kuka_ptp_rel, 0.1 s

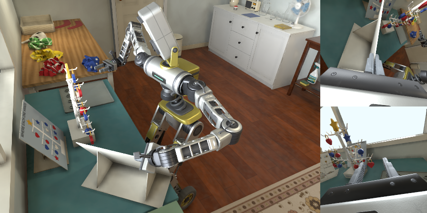R joints 40 125 -117 102 -116 -81 20, 200 -564 261, 99 11 0, 11 -99 1, 52. L joints 78 74 -80 90 -43 72 143, 452 287 257, 10 -78 -62, -71 -49 50, 3. Torso joints 378. Base. Camera 833 878 1026, -52 -62 -58, -78 63 2

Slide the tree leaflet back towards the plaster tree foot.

L: PTP_REL {A1 0.19, A2 -1.76, A3 0.08, A4 -1.95, A5 0.05, A6 2.61, A7 -1.63}
L: GRIP(3.4)
